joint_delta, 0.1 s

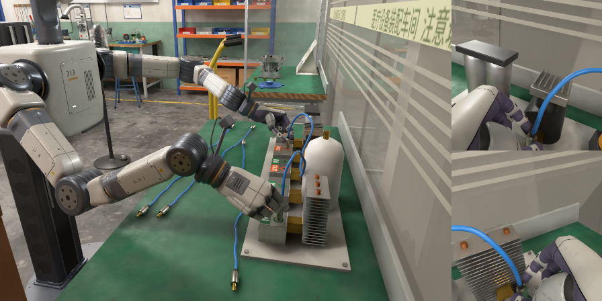R joints 43 15 2 75 17 -60 48, 781 -310 894, 51 49 -70, 75 -65 10, 8, tips 18 31 124, 15 63 126, 6 45 63, -10 42 57, -22 42 51. L joints 84 29 -95 79 27 -52 132, 777 113 892, 53 -48 -70, -74 -67 -10, 8, tips 18 -31 124, 15 -64 126, 7 -45 62, -10 -43 56, -22 -42 51. Torso joints 596. Base. Camera 808 -936 1278, -20 90 -38, 98 22 0

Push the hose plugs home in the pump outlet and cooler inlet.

R506498500500494489508499t498500500i500501499m500499507r500498507l501498506 L505498502498512493493501t498501500i500500499m500501505r500502504l500502504 B500500500
